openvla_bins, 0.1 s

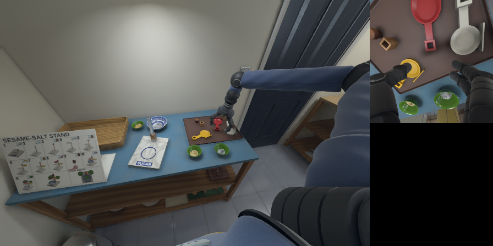R 257 24 920, -13 75 65, 90 36 -24, 94, tips 0 -59 177, 15 57 178, -15 58 178. Base. Head -22 40. Camera 701, 0 -76 -64

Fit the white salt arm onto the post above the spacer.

145 126 131 129 123 115 158 128 128 128 128 128 128 128 128 128 128 128 128 128 128
